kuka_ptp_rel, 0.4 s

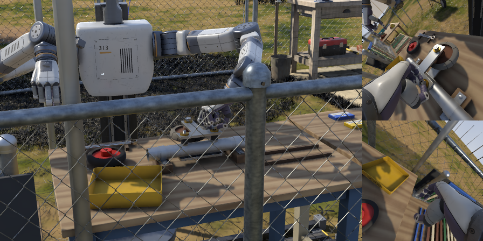R joints 82 44 -57 102 -121 95 -132, 604 -208 222, 0 0 -100, 100 -1 0, 48, tips 15 15 124, 24 78 125, 6 79 125, -10 40 66, -21 39 60. L joints 104 47 -114 70 141 -78 -90, 579 273 102, 0 1 -100, 21 98 1, 4, tips 18 -33 106, 18 -60 108, 7 -44 65, -9 -40 58, -21 -40 53. Torso joints 594. Base. Camera 2090 -86 651, -94 16 -31, 17 98 -2

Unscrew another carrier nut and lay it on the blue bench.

R: PTP_REL {A1 -0.05, A2 0.03, A3 0.00, A4 -0.04, A5 0.00, A6 -0.08, A7 -0.05}
R: GRIP(48.6)
L: PTP_REL {A1 13.61, A2 7.82, A3 -14.78, A4 20.20, A5 -15.10, A6 30.05, A7 47.95}
L: GRIP(0.0)
L: SET_middle({middle_x 0.0, middle_y -1.0, middle_z -1.9})
L: SET_ring({ring_x -0.4, ring_y -0.8, ring_z -1.1})
L: SET_little({little_x -0.4, little_y -1.0, little_z -1.5})
